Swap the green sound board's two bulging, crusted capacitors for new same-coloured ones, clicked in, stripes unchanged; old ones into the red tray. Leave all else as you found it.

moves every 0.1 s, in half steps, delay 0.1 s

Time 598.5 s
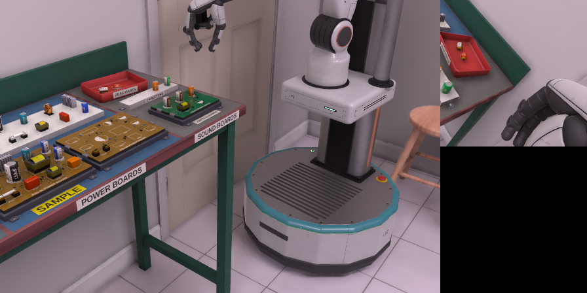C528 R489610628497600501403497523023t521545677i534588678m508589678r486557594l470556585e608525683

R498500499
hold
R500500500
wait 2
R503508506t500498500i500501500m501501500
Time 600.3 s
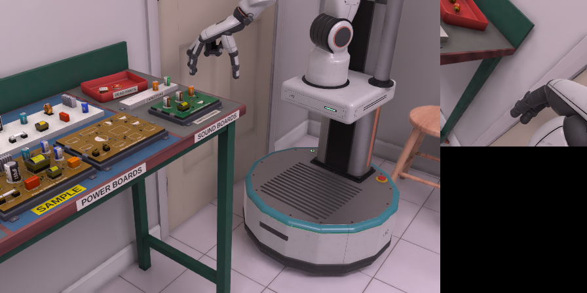C528 R497638646497600501403497523130t522492677i534643678m509643678r486557594l470556585e613525684

hold
R500500500
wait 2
Ri498501499m499488500
Ri493501499m497451490
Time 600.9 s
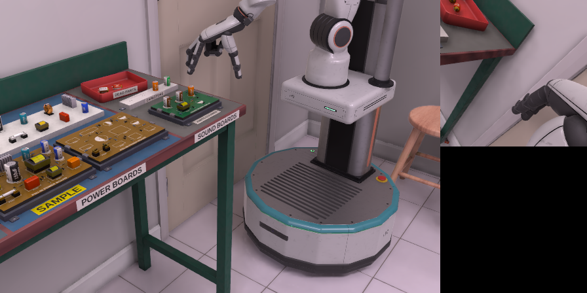C528 R497638646497600501403497523136t521485675i534647678m509649678r486557594l470556585e613525684

Ri490502499m498423459
Ri491504498m501432437
Rm501465447
Rm501491470
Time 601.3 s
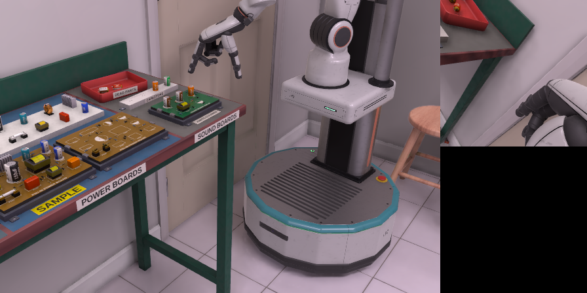C528 R497638646497600501403497523101t521485675i523648677m507565626r486557594l470556585e613525684

Rm501499488
Rm501500494
hold
hold
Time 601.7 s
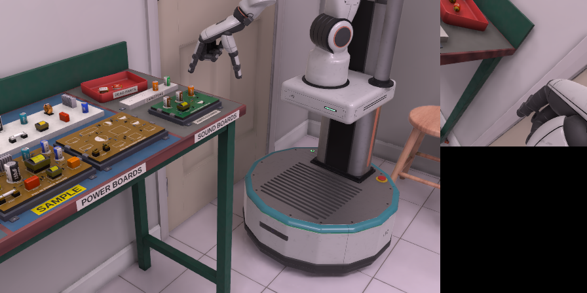C528 R497638646497600501403497523099t521485675i522648676m509562606r486557594l470556585e613525684

hold
R500504500
R500512500e500512500
R500520500e502524501
R500528500e502532501
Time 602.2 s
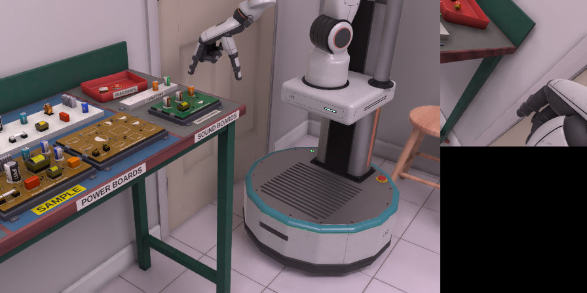C528 R497640646497600501403497523099t521485675i522648676m509562606r486557594l470556585e613528684

R500534500e500536500
R502542501e498540499
R500550500e495540497
R500550500e495540497
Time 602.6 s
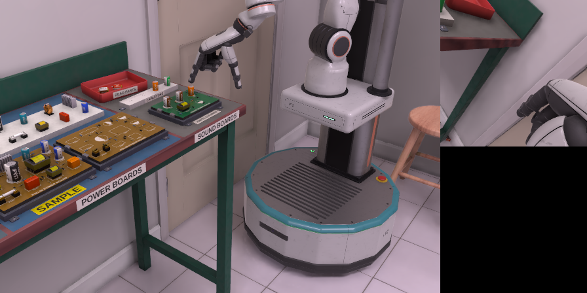C528 R497648646497600501403497523099t521485675i522648676m509562606r486557594l470556585e613534684

R500544500e498542499
R500538500e500542500
R500540500e500540500
R499538502e500540500
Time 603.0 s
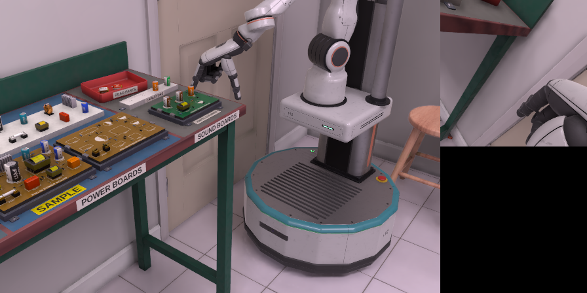C528 R497658646497600501403497523099t521485675i522648676m509562606r486557594l470556585e612543683

R499538502e500540500
R500538500e502540501
R502538501e502542501
R500538500e500540500
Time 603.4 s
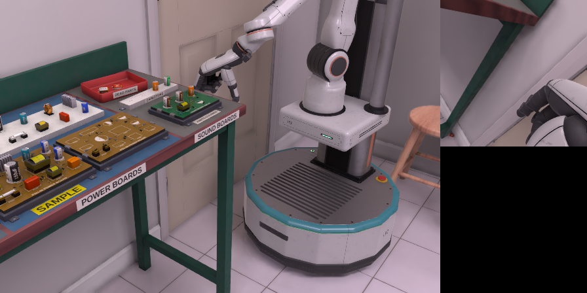C528 R496667646497600501403497523099t521485675i522648676m509562606r486557594l470556585e612551683

R500540500e498540499
R500540500e500540500
R500536500e502540501
R500536500e502540501
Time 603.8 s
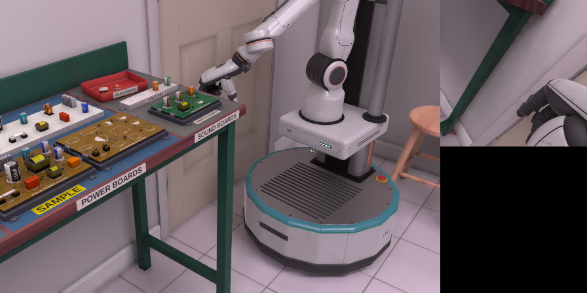C528 R497675646497600501403497523099t521485675i522648676m509562606r486557594l470556585e612560683

R500540500e500540500
R500542500e500542500
R500542500e500542500
R500538500e502540501
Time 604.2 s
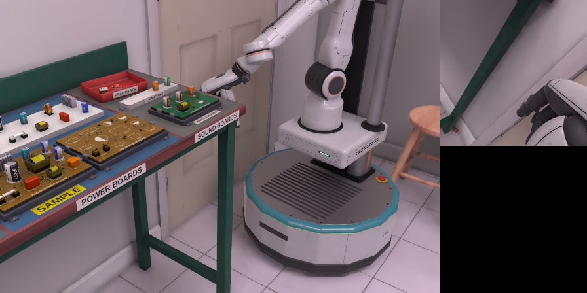C528 R496684646497600501403497523099t521485675i522648676m509562606r486557594l470556585e612569683

R502540501e500540500
R502538501e500540500
R500538500e500540500
R500538500e500542500
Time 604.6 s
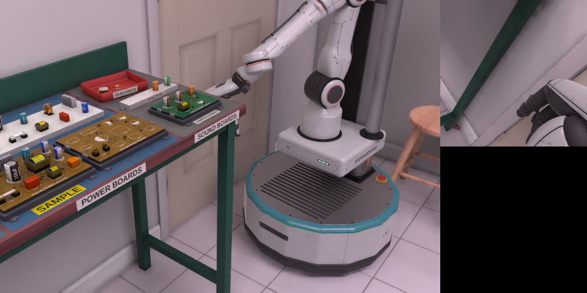C528 R497693646497600501403497523099t521485675i522648676m509562606r486557594l470556585e612578683

R500540500e498540499
R500538500e500540500
R500542500e498542499
R499540502e500542500
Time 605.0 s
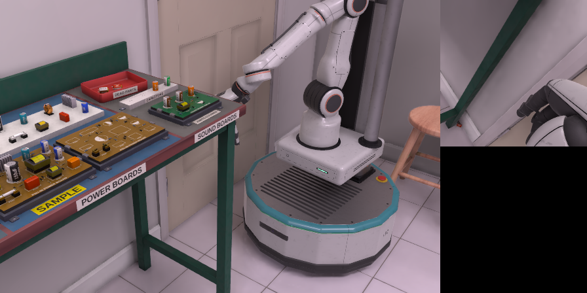C528 R497702646497600501403497523099t521485675i522648676m509562606r486557594l470556585e612586683

R499540502e500540500
R500538500e500540500
R500534500e504542502
R500526500e507542504
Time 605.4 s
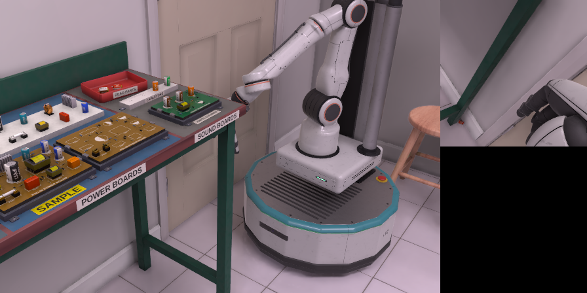C528 R497711646497600501403497523099t521485675i522648676m509562606r486557594l470556585e612595683

R500518500e505530503
R500510500e500514500
hold
hold
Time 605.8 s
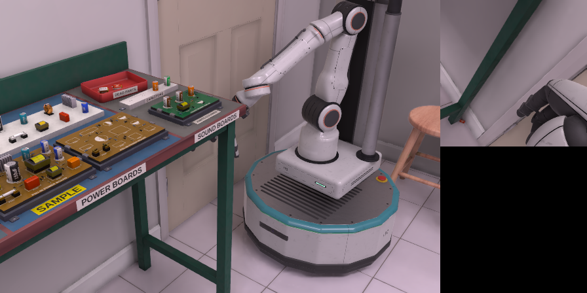C528 R496714646497600501403497523099t521485675i522648676m509562606r486557594l470556585e613602684

hold
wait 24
R501502498
R498506495498500499500
R498512490497498496500
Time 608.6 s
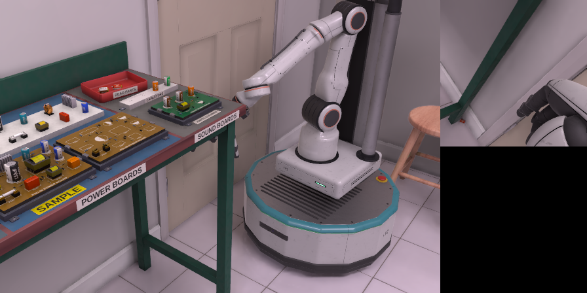C528 R497714646497600501403497523099t521485675i522648676m509562606r486557594l470556585e613602684

R496516486496498495500
R496520482493498496500
R496524478491498495500
R494530472489496494500
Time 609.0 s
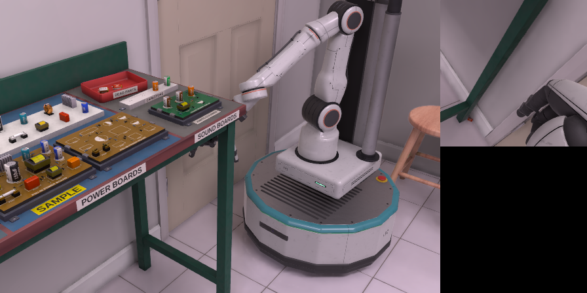C528 R496718642501600497402501522099t521485675i522648676m509562606r486557594l470556585e609601682

R493534471488496493500
R492536468488498493500
R491538466485498494500
R490542463483498493500
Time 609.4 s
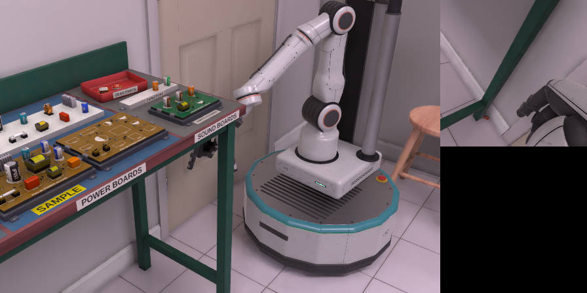C528 R494727634507599487402509519099t521485675i522648676m509562606r486557594l470556585e599600676

R487546464483500493500
R485548465482502495500
R483548464481502497500
R482548466481502497500
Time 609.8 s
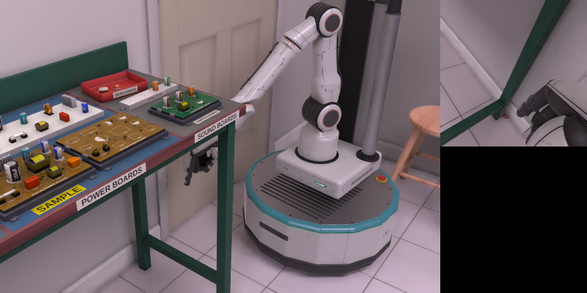C528 R491738625511596475403516517099t521485675i522648676m509562606r486557594l470556585e586601671

R478550468480504499500
R476552473480508499500
R475552478482510500500
R473552483481510501500
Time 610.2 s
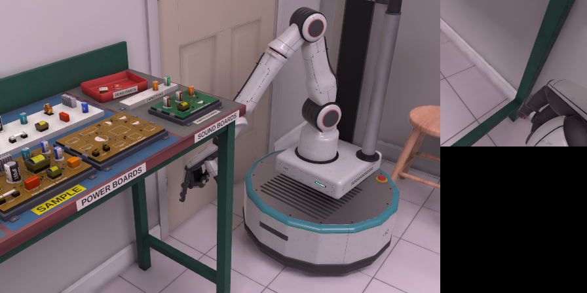C528 R487748618512592463404520519099t521485675i522648676m509562606r486557594l470556585e575603666

R470552489482510504500
R468554497484512505500
R467554503488514505500
R469554506490516506500
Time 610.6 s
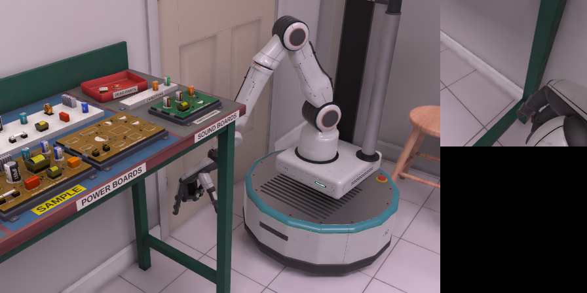C528 R480760615507587452405521524099t521485675i522648676m509562606r486557594l470556585e561610661

R471554512490516506500
R473556517492516507500
R475554521495516509500
R478554525497516510500
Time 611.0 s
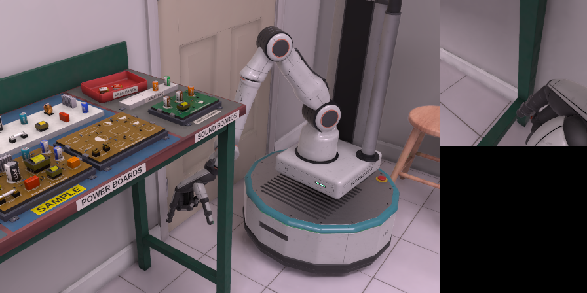C528 R474772617498584446407519532099t521485675i522648676m509562606r486557594l470556585e547618658

R481550528498516508500
R486550531499516506500
R488546532501514507500
R490542531502514508500
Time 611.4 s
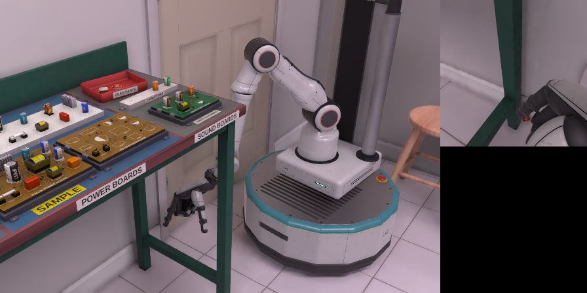C528 R469783623488583445411515542099t521485675i522648676m509562606r486557594l470556585e537627656

R493536530503512506500
R496534529503510506500
R496530525503508506500
R499526522504508505500
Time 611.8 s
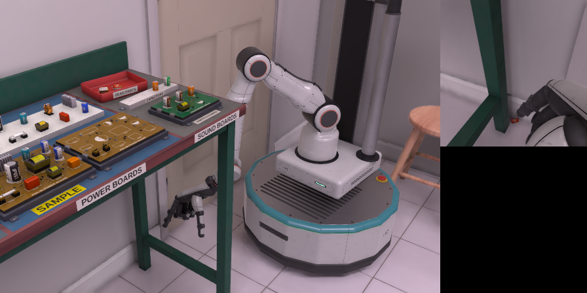C528 R467791630480583448413510549099t521485675i522648676m509562606r486557594l470556585e530635655

R499520520503508504500
R499514515
R501510512502504501500
hold
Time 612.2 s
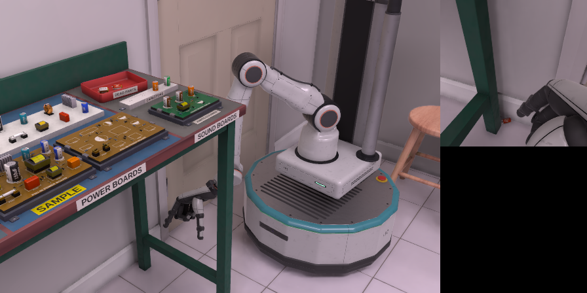C528 R467796634476584450415508553099t521485675i522648676m509562606r486557594l470556585e527640655

R500500500
hold
hold
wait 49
R496504500499502502500
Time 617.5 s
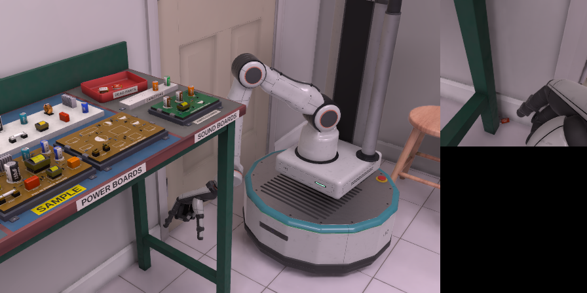C528 R467796634476584451416507554099t521485675i522648676m509562606r486557594l470556585e526641655

R488512496498502504500
R480526491495504504500
R470536489493508505500
R464540488492510507500
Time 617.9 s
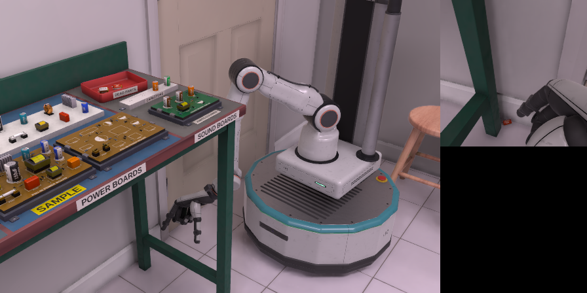C528 R463801633473582450417506555099t521485675i522648676m509562606r486557594l470556585e524645654

R464542488492510507500
R465542486492510507500
R465542486491510509500
R464542488491510509500
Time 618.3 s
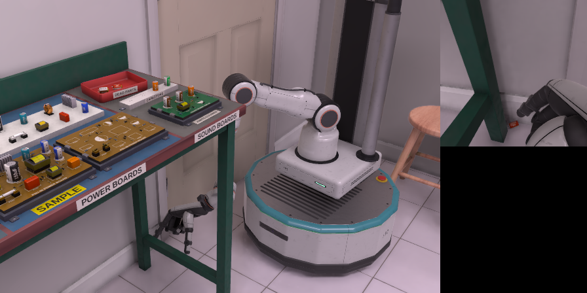C528 R454811630464576446421506561099t521485675i522648676m509562606r486557594l470556585e518661650

R464542488492510507500
R469536490494510506500
R472530492495508504500
R478522495
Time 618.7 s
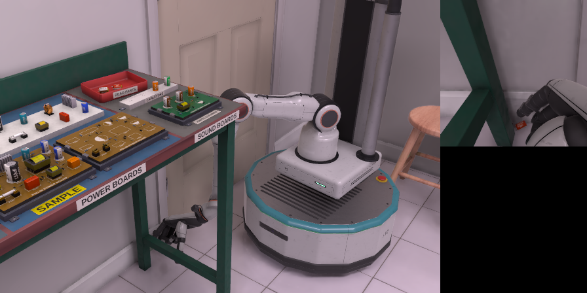C528 R447819628458572445425506566099t521485675i522648676m509562606r486557594l470556585e516670648

R484516496499502502500
R488512498
R489510499
R493504501
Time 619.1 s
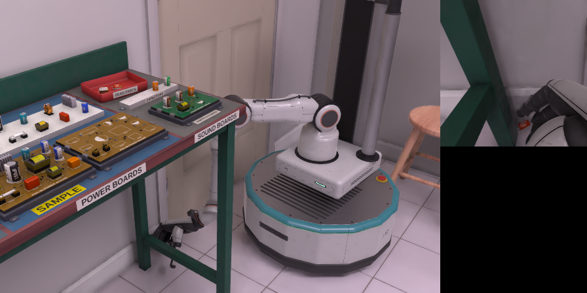C528 R443823627457571445426506566099t521485675i522648676m509562606r486557594l470556585e515676647

hold
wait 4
R500496500
hold
hold
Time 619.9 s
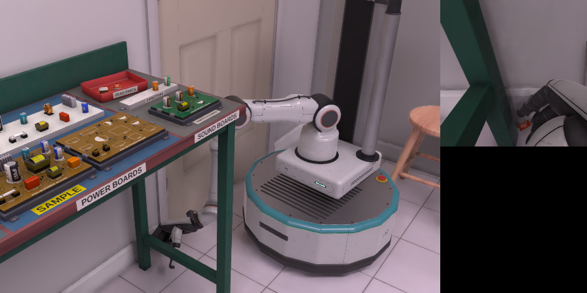C528 R442823627456571445426506567099t521485675i522648676m509562606r486557594l470556585e515677648

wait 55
R497502496
R496506495
R496506495
R496506495
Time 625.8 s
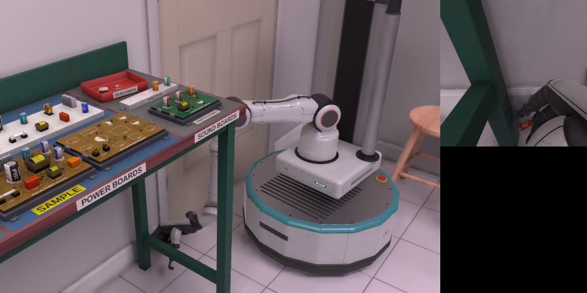C528 R442824626457571445426506567099t521485675i522648676m509562606r486557594l470556585e515678647

R497506494
R497506494
R496506495
R496506495
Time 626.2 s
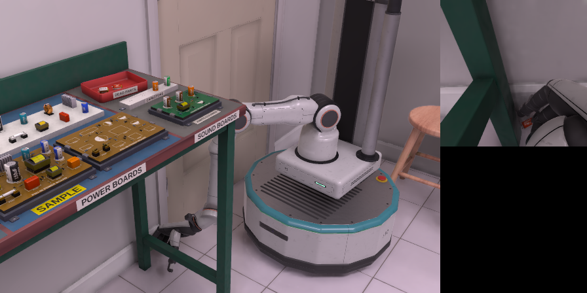C528 R441826625456571445426506566099t521485675i522648676m509562606r486557594l470556585e515680647

R496506495
R494506494
R494506494
R494506494
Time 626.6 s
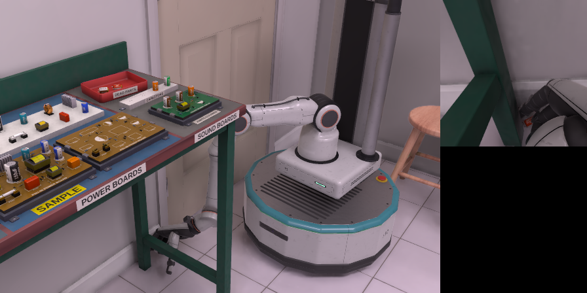C528 R440828624457571445426506567099t521485675i522648676m509562606r486557594l470556585e515682646

R496506495
R497508496
R497508496
R497506496
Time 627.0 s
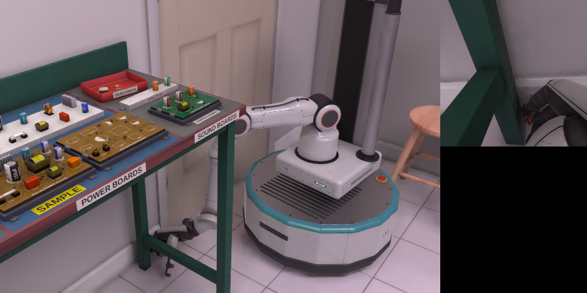C528 R438830623457571445426506567099t521485675i522648676m509562606r486557594l470556585e515685645

R496506498
R498506499
R498506499
R499506497
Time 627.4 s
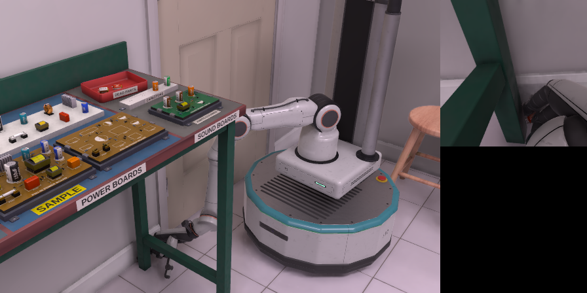C528 R438831622457571445426506567099t521485675i522648676m509562606r486557594l470556585e515686645

R499506497
R498504499i499500500
hold
R500500500
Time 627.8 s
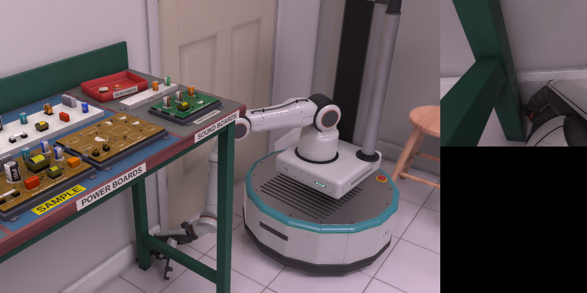C528 R438833622456571445426506567099t521485675i521649676m509562606r486557594l470556585e515688645

hold
hold
Ri501499500
hold
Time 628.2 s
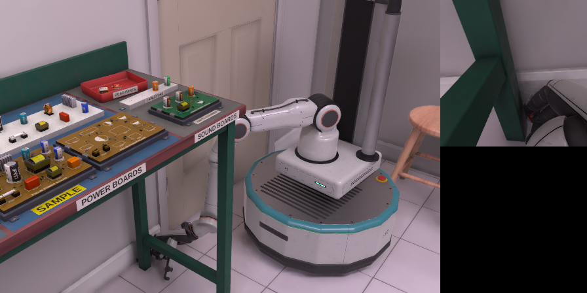C528 R438833622456571445426506567099t521485675i521649676m509562606r486557594l470556585e515688645

hold
hold
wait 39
R501498503
R503498506
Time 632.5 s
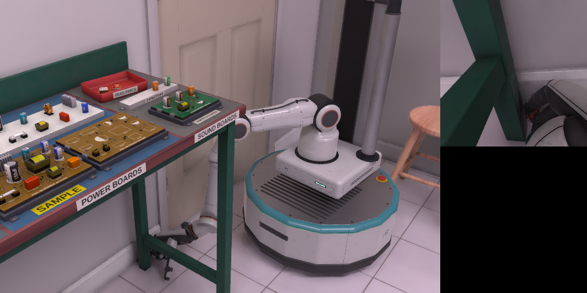C528 R438833622457571445426506567099t521485675i522648676m509562606r486557594l470556585e515688645

R505498507499500502500
R505500507
R506500510
R506498510
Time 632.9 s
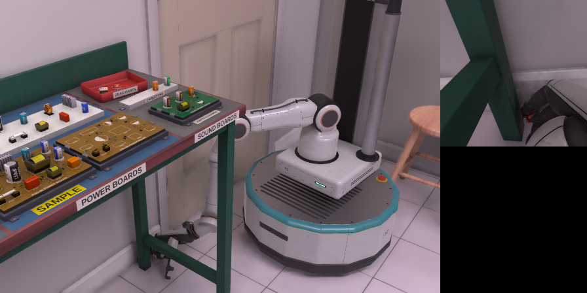C528 R439833624456571445426506567099t521485675i522648676m509562606r486557594l470556585e514688646

R505498507
R505498507
R505498507
R505498507
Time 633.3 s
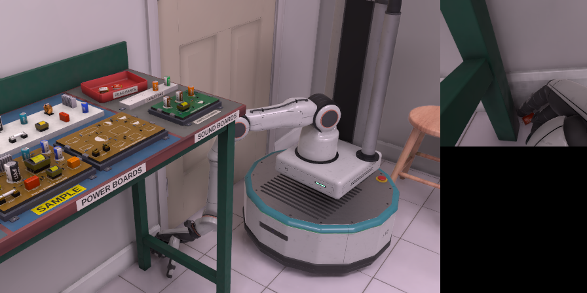C528 R440833626456571445426506567099t521485675i522648676m509562606r486557594l470556585e514688647

R505500507
R507500508
R507498508
R505498507
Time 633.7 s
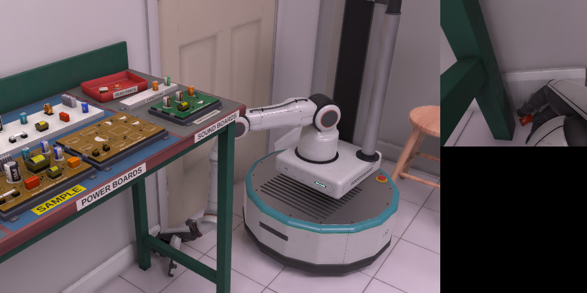C528 R441834627456571445426506567099t521485675i522648676m509562606r486557594l470556585e514688648

R505498507
R505498507
R503496506
hold
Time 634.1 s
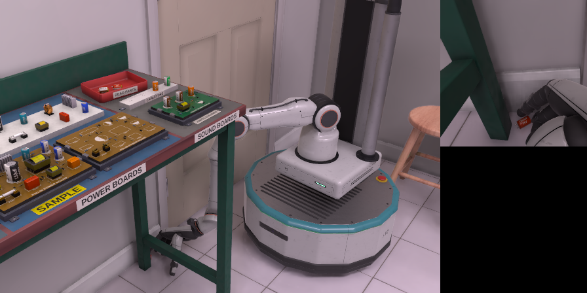C528 R442833629456571445426506567099t521485675i522648676m509562606r486557594l470556585e513688649

R500498500
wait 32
R504494502t500505502i499495502
R505492503500498500500t500504501i499497501
R506494506500496500500t500502501i500498501
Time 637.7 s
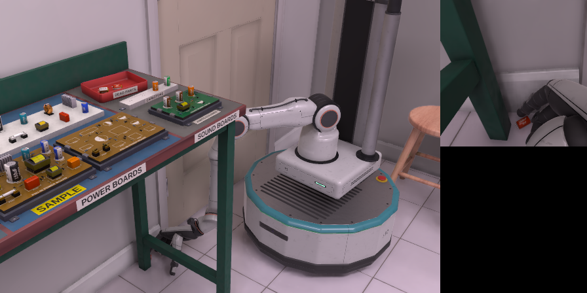C528 R443833629456571445426506567098t521486675i522647676m509562606r486557594l470556585e513687649

R511496506500494500500t500501500i500498500
R513498505500494500500i500501500
R512500507499494502500t500503500i500498500
R511500506499494502500
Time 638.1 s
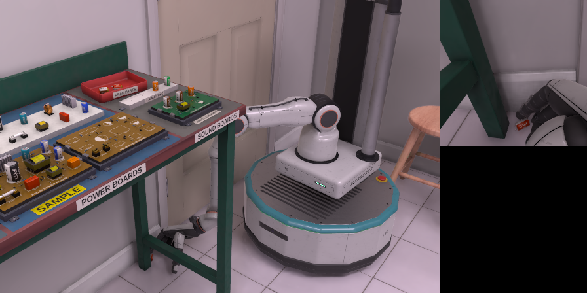C528 R445833630458571443423506564092t521489676i521643678m509562606r486557594l470556585e513686651

R511500506500494500500t500503500i500497500
R512498504500494500500t500505501i500496501m500500499r500500499l500500499
R512498507500494500500t500503500i500497500r500500499l501500500
R511498506500494500500t500504501i500496501l500500499
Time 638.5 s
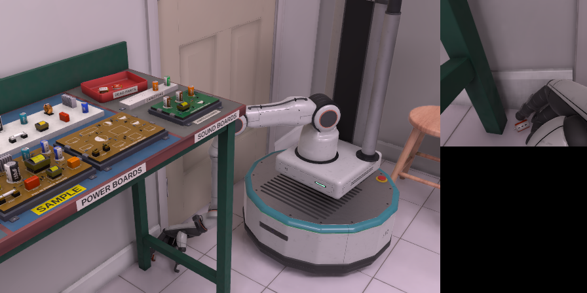C528 R448833631461571441420505560085t521494677i521639678m509562606r486557594l470556584e512686654

R511498506499494502500t500501500i500500499r500500501l501500500
R512498504499494502500t500503500i500498500r500500501
R512500504500494500500t500508501i500493501m500500497r500501497l500500498
R509500505500494500500t500502500i500498500m499500500r500500499l500500501
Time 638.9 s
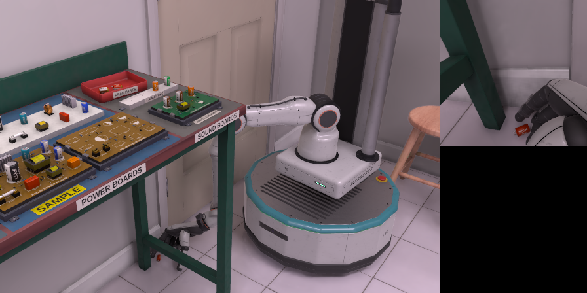C528 R450833632463571440418505557082t521496677i521637678m509562605r486557594l470556584e511687656

R511498506500496500500t500504501i500495501m500500499r500500499l500500499
R512498504500496500500t500498499i500502499m500500502r500500502l500500501
R509498505500494500500t500500499i500499500m500500501r500500501
R511500506500494500500t500507500i500493500m500500498r500500498l501500498
